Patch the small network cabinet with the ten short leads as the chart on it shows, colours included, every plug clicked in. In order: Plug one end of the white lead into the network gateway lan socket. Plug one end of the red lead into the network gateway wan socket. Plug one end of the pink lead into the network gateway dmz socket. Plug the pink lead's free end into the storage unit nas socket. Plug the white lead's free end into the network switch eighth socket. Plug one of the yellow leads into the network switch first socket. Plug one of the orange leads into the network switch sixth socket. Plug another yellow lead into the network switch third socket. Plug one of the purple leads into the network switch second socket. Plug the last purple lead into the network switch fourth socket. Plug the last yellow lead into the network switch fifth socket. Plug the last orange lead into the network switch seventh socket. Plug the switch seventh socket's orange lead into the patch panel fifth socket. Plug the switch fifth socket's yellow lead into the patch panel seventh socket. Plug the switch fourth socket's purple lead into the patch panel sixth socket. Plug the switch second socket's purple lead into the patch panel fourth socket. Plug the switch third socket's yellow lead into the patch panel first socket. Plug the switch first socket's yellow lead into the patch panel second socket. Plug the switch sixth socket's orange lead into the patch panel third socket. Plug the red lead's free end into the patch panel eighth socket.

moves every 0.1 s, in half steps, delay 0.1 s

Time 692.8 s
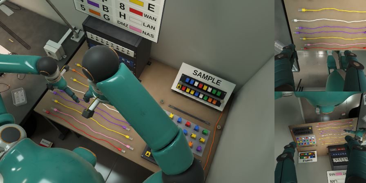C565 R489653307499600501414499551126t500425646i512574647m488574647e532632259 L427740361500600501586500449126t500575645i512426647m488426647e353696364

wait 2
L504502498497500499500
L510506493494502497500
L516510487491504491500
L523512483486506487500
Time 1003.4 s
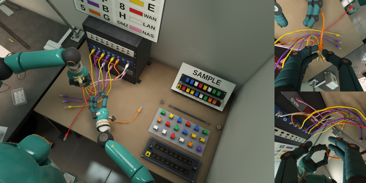C565 R461755365474508596443579478042t500470646i512529647m488529646e519736251 L445749376500600499405500469007t500512646i512488647m488488647e372703369

R471506513517492489500
R491500505
hold
hold
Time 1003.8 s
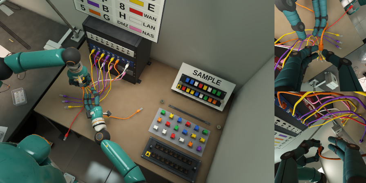C565 R456756368470500595450585484042t500470646i512529647m488529646e515742252 L445749376500600500405500469007t500512646i512488647m488488647e372703369

hold
hold
R486486499496498500500t500505500i500494500m500496500
R470474498492496497500
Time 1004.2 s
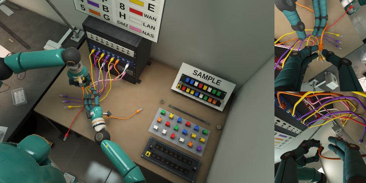C565 R455756367470501595450585483041t500470646i512529647m488529646e516740253 L445749376500600500405500469007t500512646i512488647m488488647e372703369

R462468500488496495500t500505500m500496500
R462472502486496496500t500504499i500497499
R470484516491496496500t500512496i500491497m500491498
R479496529t500501500i500499500m500498500
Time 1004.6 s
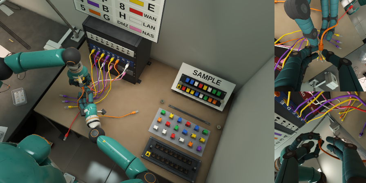C565 R447750368467509594453584475030t500477645i512523646m488524646e519730264 L445749376500600500405500469007t500512646i512488647m488488647e372703369

R489500522t500497501i500502501
hold
R500500500
hold
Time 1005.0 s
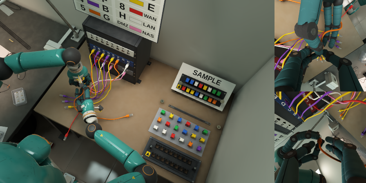C565 R445750371466510594453585474028t500477645i512522647m488522646e518730266 L445749376500600499405500469007t500512646i512488647m488488647e372703369

hold
hold
hold
hold
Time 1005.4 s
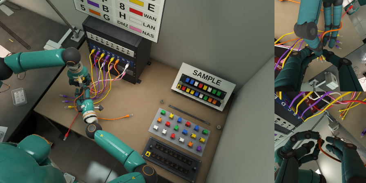C565 R445750371466510594453585474030t500476645i512523647m488522646e518730266 L445749376500600499405500469007t500512646i512488647m488488647e372703369

hold
hold
hold
hold
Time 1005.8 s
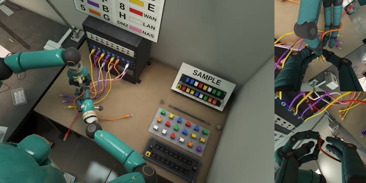C565 R445750371466510594453585474030t500476645i512523647m488522646e518730266 L445749376500600499405500469007t500512646i512488647m488488647e372703369

hold
hold
hold
hold
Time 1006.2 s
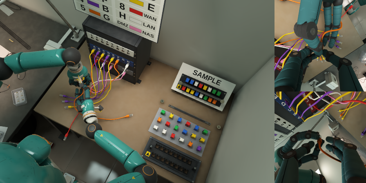C565 R445750371466510594453585474030t500476645i512523647m488522646e518730266 L445749376500600499405500469007t500512646i512488647m488488647e372703369

hold
Rt500503500i500497500m500504500
Rt500521496i500481495m500510500
Rt500522496i500478491
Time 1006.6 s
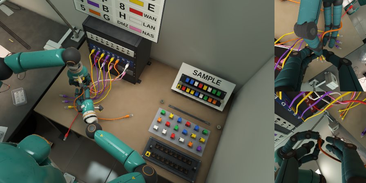C565 R445750371466510594453585474028t500478645i512521647m488524646e518730266 L445749376500600499405500469007t500512646i512488647m488488647e372703369

Ri500478490
Rt500512497i500480488
Rt500518493i500480488
Rt500523490
